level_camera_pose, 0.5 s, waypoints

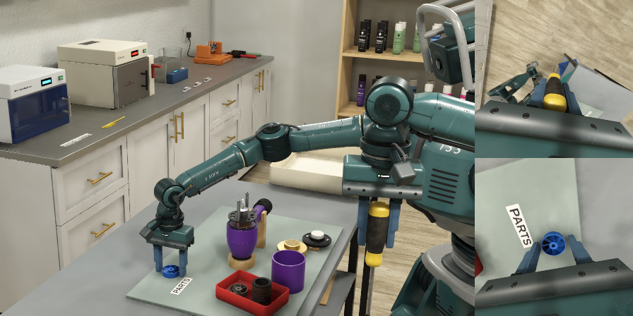R -155 778 1352, 0 100 0, -93 0 37, 56. L 214 407 811, 0 100 -1, -99 0 16, 29. Base. Camera 1622, 1 33 94, 100 -2 0
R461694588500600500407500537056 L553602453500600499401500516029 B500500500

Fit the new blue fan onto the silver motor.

R461694588500600500407500537050 L553602453500600499401500516001
